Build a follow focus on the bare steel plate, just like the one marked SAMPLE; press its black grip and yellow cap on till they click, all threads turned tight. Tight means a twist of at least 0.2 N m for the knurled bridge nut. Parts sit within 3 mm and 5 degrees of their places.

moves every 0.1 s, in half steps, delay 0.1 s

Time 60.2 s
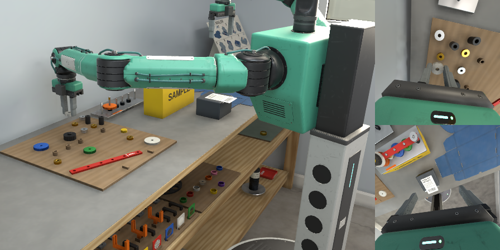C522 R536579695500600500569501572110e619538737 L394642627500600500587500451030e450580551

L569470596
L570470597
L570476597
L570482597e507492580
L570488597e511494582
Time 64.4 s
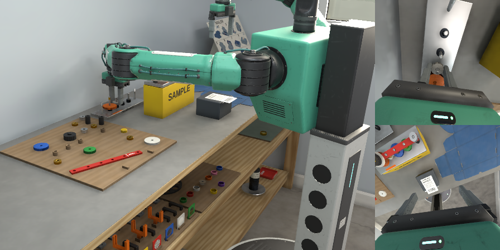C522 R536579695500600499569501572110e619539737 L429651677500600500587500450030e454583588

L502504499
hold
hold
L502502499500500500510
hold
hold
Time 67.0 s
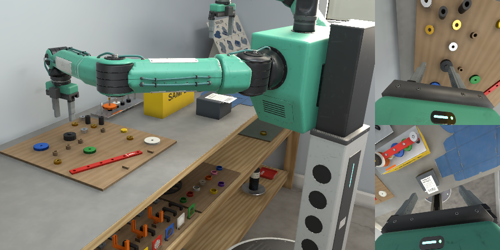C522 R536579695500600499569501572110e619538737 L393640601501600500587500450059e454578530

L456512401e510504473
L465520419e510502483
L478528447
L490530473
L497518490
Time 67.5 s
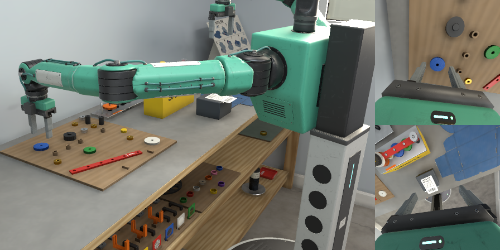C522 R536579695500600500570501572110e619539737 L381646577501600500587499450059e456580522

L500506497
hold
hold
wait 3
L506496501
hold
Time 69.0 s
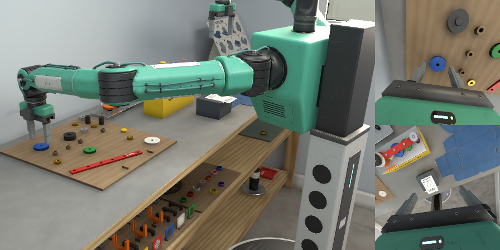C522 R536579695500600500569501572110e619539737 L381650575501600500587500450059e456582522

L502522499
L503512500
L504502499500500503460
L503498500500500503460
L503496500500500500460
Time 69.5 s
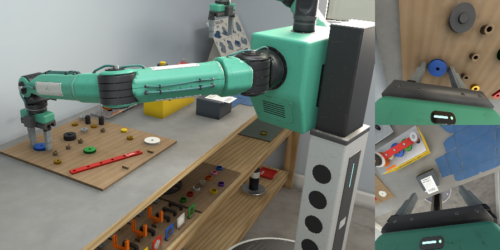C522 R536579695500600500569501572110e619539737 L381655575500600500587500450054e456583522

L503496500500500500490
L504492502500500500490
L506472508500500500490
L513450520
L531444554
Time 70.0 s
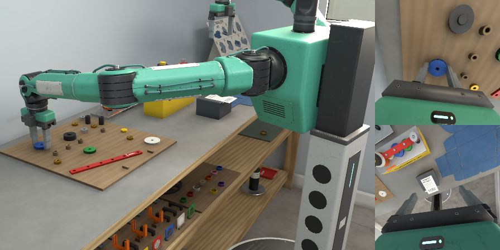C522 R536579695500600500569500572110e619539737 L381653576500600500587500451046e456583522

Re496502501 L546452588e490482530
L553464605e485482544
L555474611
L555478611
L555478611
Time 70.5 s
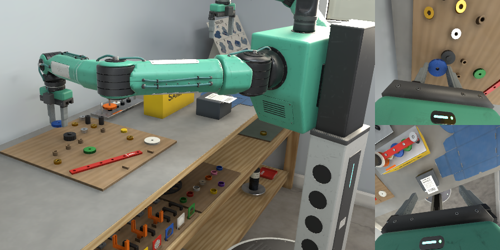C522 R536579695500600499570501572110e619539737 L392642599500600499587500451046e454579529

L557478613e485488571
L557478613
L557478613
L558480611502500499500
L558482611e495492591
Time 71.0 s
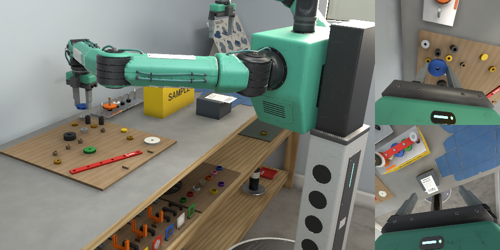C522 R536579695500600500569501572110e619539737 L407637630500600499587500451046e450576547

L557484613e500490597
L557486613e505492601
L557490613e511500602
L557492613e517498607
L556500608
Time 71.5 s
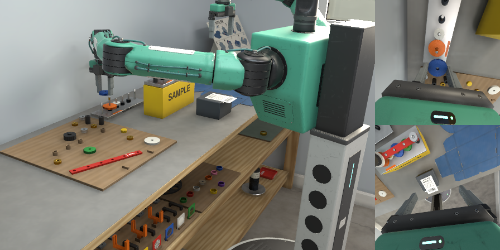C522 R536579695500600500569501572110e619538737 L422633662500600500587500451046e451574573

L547512593
L537522572
L525534544
L512536519
L504524505
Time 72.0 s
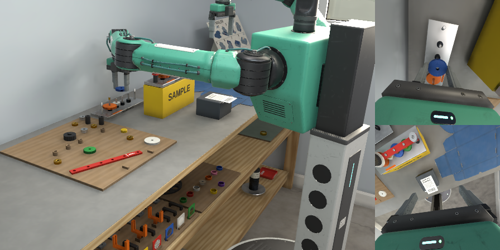C522 R536579695500600499569501572110e619539737 L433638685500600500587500451046e457577594

hold
hold
hold
L502498499
hold
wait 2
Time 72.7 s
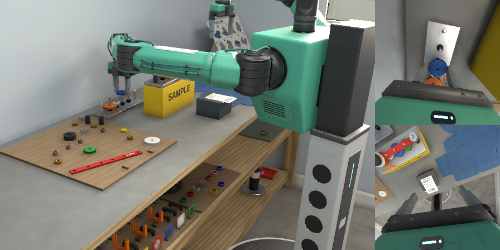C522 R536579695500600499570501572110e619539737 L433642686500600500587500451046e457579595

hold
hold
L499498496
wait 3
L503500498
L502504496
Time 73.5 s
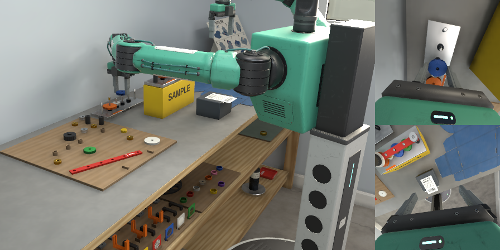C522 R536579695500600499569501572110e619539737 L433642685500600500587500451046e457579595

L499508496
L500510497
L502508499
L503508500
L502512499e503504508
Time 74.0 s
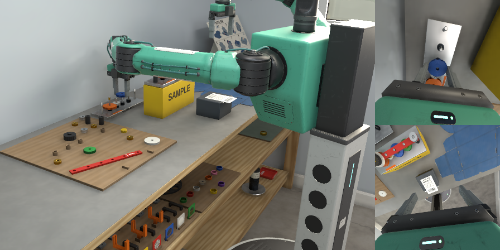C522 R536579695500600499569501572110e619539737 L433644685500600500587500451046e457580594

L503516498e503504508
L502522496
L500526497
L500500500500500500500
L500496497
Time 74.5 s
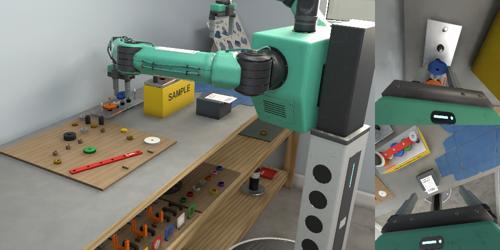C522 R536579695500600500569501572110e619539737 L433645685500600501587500451046e457580595

hold
hold
L503494498500500500500
hold
hold
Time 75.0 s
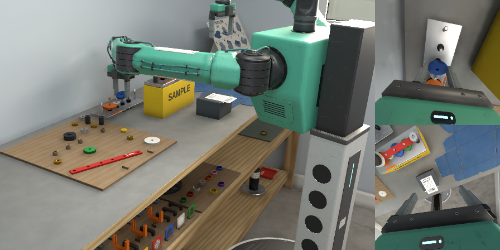C522 R536579695500600500569501572110e619539737 L433645685500600501587501451046e456580594

L502500499
L503504498
L503506498
L500506497
L500506497497500500500
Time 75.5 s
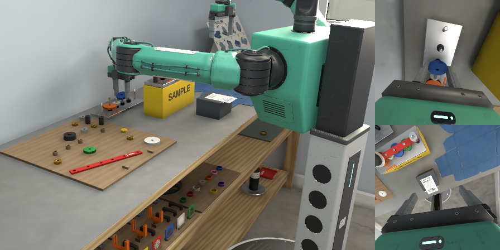C522 R536579695500600499569501572110e619539737 L433646685500600501587501451046e457581594

L502506499
L502506499500500500500
hold
L502506496
hold
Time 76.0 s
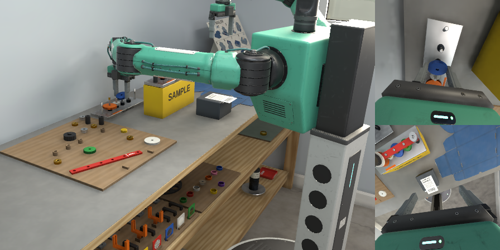C522 R536579695500600499569501572110e619539737 L433646685500600500587500451046e457581595

hold
L503508498
hold
L504506495
L501506494
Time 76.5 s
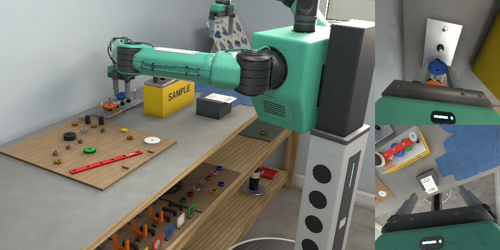C522 R536579695500600499569501572110e619539737 L433646685500600500587500451046e457581595

L498506497
L496506498
L503506498
L505506496
hold
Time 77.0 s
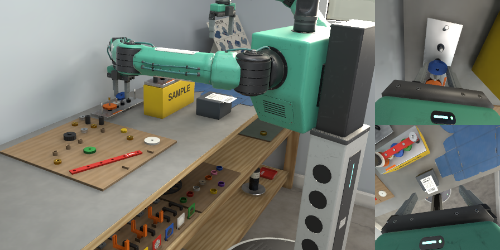C522 R536579695500600499569501572110e619539737 L433646685500600500587500451046e457581594

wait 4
L502508496
hold
L502510496
L502512499
hold
hold
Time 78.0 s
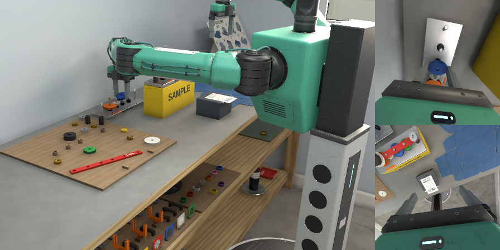C522 R536579695500600500569501572110e619539737 L433646685500600500587501451046e457581594

hold
L502510496
L502508496
hold
L502506496
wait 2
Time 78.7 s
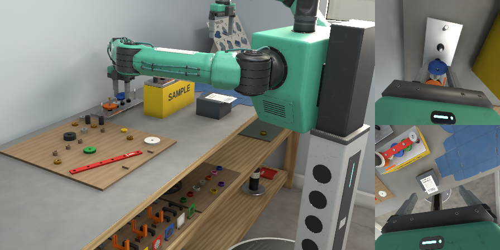C522 R536579695500600499569501572110e619539737 L433646685500600500587500451046e456581594

L502506499
L503506498
hold
L502506496
hold
L501506494
L499506496
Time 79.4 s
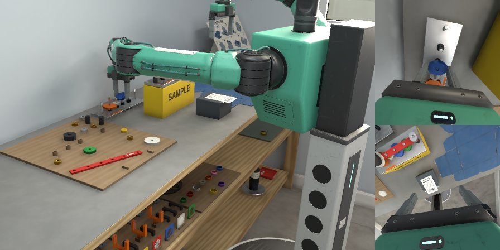C522 R536579695500600499569501572110e619539737 L433646685500600500587500451046e456581594

L499506498
hold
L500508500
hold
L503506500
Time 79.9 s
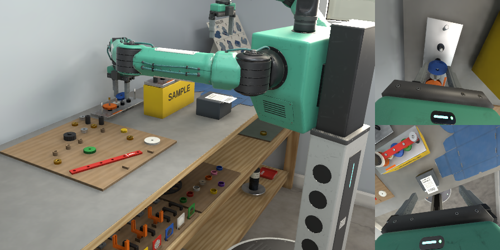C522 R536579695500600500569501572110e619539737 L433646685500600500587500451046e457581595

L504506499
L506506498
L506506498500500500500
L508506497
hold
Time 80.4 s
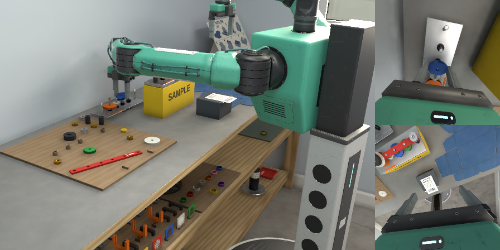C522 R536579695500600499569501572110e619539737 L433646685499600500587501451046e457581594

L505506494
hold
L504506495
L501506494
L500506493
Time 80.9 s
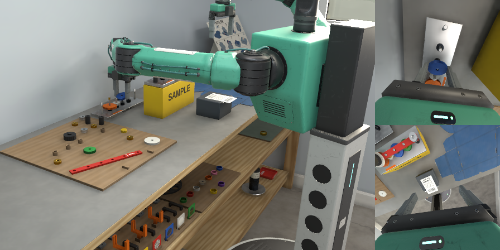C522 R536579695500600499570501572110e619539737 L433646685499600500587501451046e456581594

L498506494
L495508494
L494508495
L494506495
L493506498
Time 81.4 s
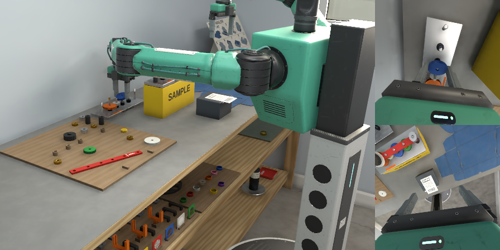C522 R536579695500600499570501572110e619539737 L433646684500600500587500451046e456582594

L492508499
hold
L496506498
L496506501
L498506501
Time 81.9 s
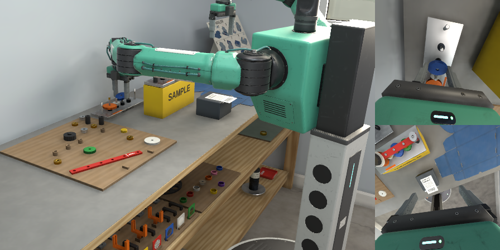C522 R536579695500600499569501572110e619539737 L433646685500600500587500451046e457582595

L498506501
L501506502
L504506502
L505506504
L507506502
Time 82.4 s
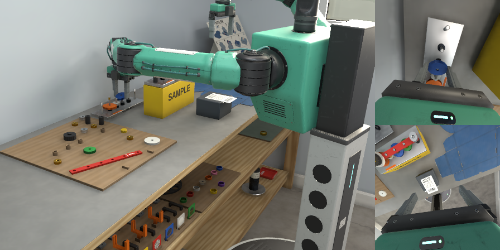C522 R536579695500600500569501572110e619539737 L433646685500600499587500451046e457582595

L507506500
L508506497
L508504497
L508506497
L506506495
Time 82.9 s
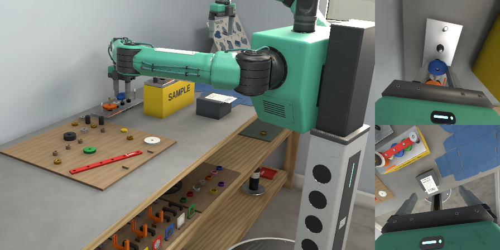C522 R536579695500600499569501572110e619539737 L433646685499600500587501451046e457582595

L506506495
L506504495
L507506492
L505506494
L504506492
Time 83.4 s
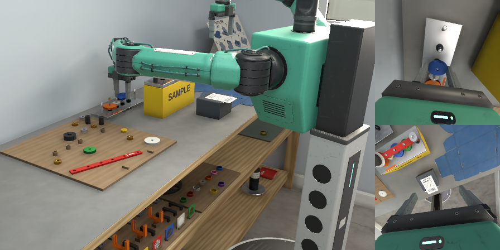C522 R536579695500600499570501572110e619539737 L434646685499600500587501451046e456582594

L501506492
L500506490
L499506488
L497508490
L494508489
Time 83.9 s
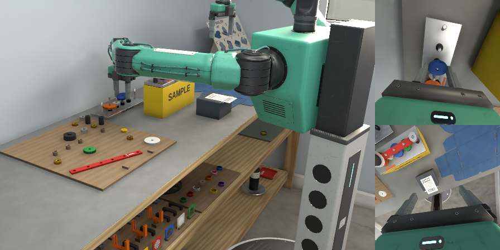C522 R536579696500600499570501572110e619539737 L434646684499600501587501451046e456582593

L492508489
L492506489
L489508488
L486508491
hold
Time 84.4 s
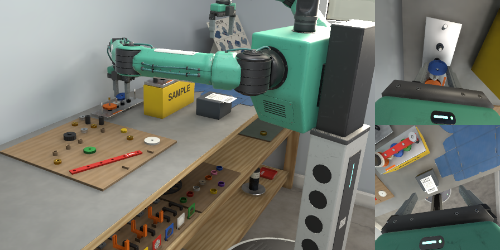C522 R537579696499600499570501572110e619539737 L433646684500600501587500450046e456582593

L490508493
L492508493
L496506495
L495506494
hold
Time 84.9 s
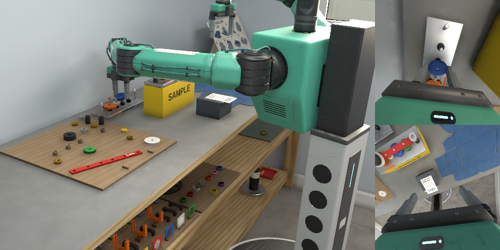C522 R536579695500600499569501572110e619539737 L433646684500600500587500451046e456582594

L497506492
L498506494
L499506496
L499508496
L499508496
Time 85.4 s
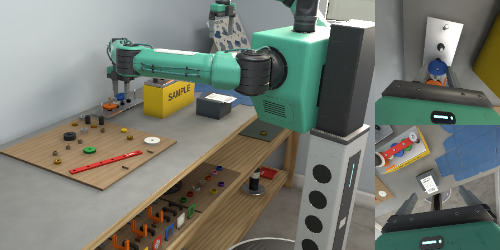C522 R536579695500600499569501572110e619539737 L433646685500600500587500451046e456582594

L499510496
L500510497
L500512497
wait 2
L500510497
L500508497
hold
L500506497
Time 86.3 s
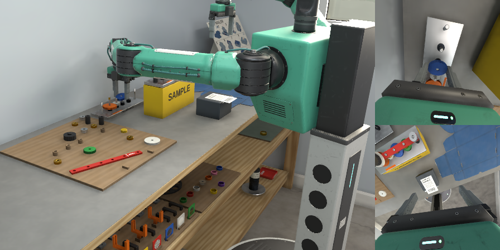C522 R536579695500600499569501572110e619539737 L433647685500600500587500451046e457583595

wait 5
L502506496
hold
L499506496
hold
L498506497
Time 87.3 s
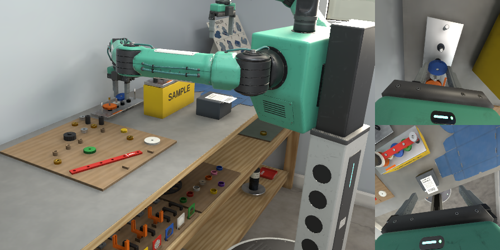C522 R536579695500600499569501572110e619539737 L433647685500600500587500451046e457583594

L497506500
hold
L500506500
L500506500
L501506502
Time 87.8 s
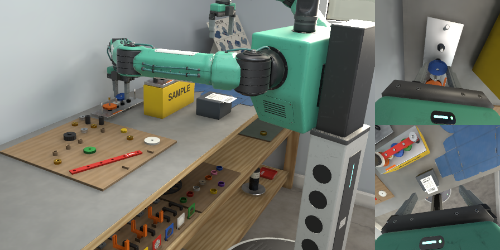C522 R536579695500600499569501572110e619539737 L433647685500600500587500451046e457583595

L503506500
L503506498
L505506496
L505506496502500499500
L506506495
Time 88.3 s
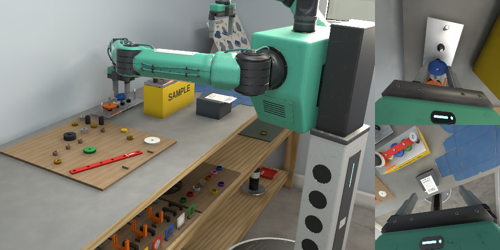C522 R536579695500600499569501572110e619539737 L433647685499600500587501451046e457583595

L505506494
L502506493
hold
L500506493
L498506491
